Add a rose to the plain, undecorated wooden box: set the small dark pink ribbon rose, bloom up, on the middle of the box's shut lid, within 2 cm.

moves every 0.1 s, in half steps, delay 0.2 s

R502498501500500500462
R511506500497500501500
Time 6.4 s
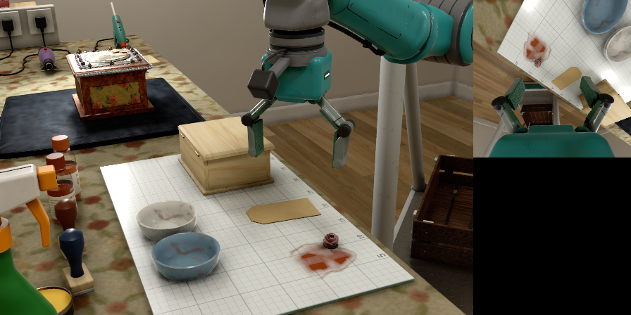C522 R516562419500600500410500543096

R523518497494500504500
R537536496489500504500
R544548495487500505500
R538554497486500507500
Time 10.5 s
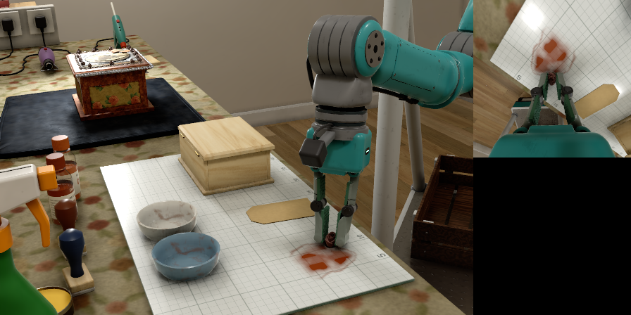C522 R527586417493598484410500543014

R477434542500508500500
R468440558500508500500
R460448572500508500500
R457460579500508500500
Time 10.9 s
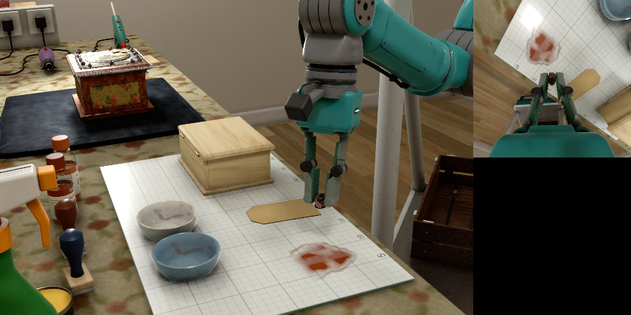C522 R524574424491598484412500548014

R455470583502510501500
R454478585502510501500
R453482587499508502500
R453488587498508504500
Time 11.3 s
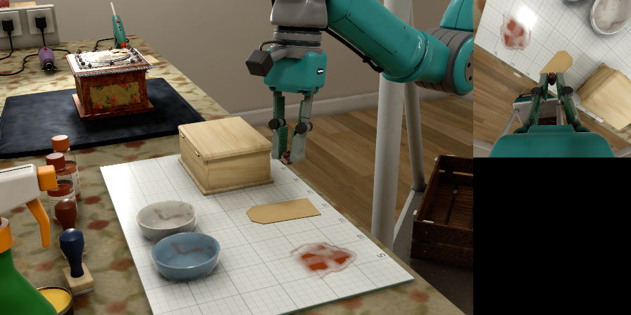C522 R514566441490598484416500554014

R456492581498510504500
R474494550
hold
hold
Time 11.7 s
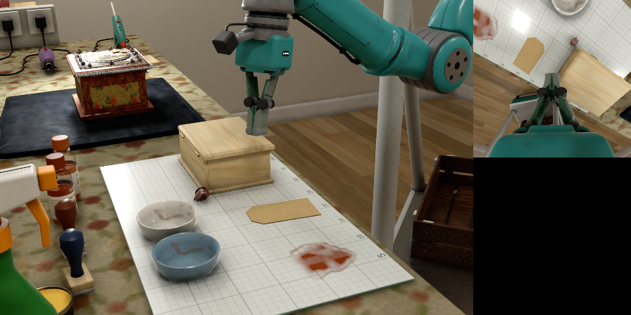C522 R504564459487598484419500559000

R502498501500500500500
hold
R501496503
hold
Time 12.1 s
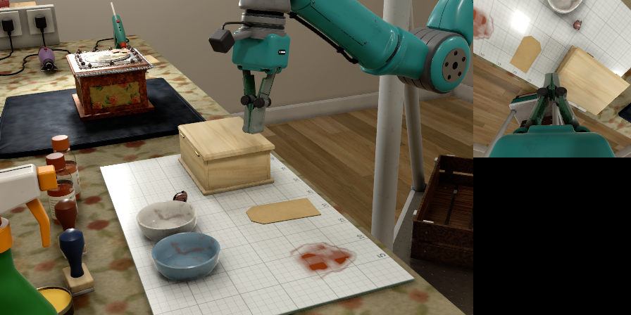C522 R504564460487598484419500559000

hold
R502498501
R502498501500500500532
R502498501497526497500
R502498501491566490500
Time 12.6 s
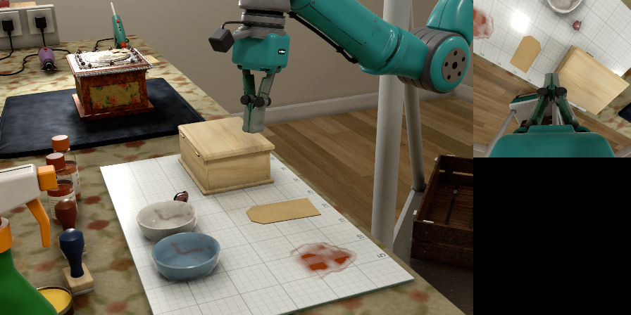C522 R504564460487598484419500559000

R502498501488594484500
R501496503486604483500
R501496503486606483500
R502498501486608483500
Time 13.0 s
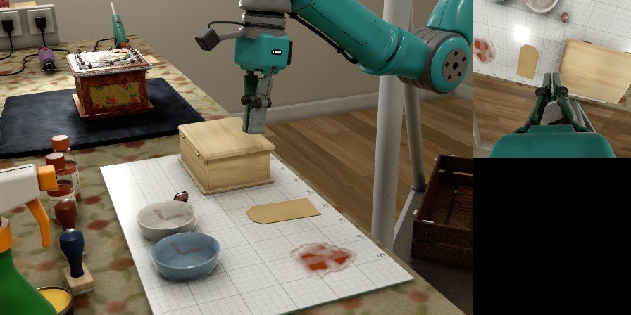C522 R504564459488598484451508587009

R492496494491590485500
R477496483500560491500
R461496474505542493500
R452496470505538493500
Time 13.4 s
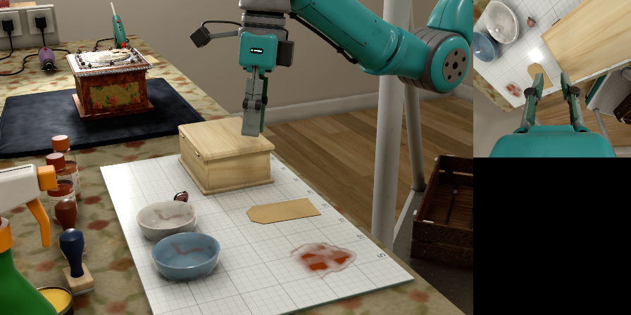C522 R503564459487598485526518595032

R446496470505536493500
R441498470505536493500
R440504474506536496500
R442512479506536496500
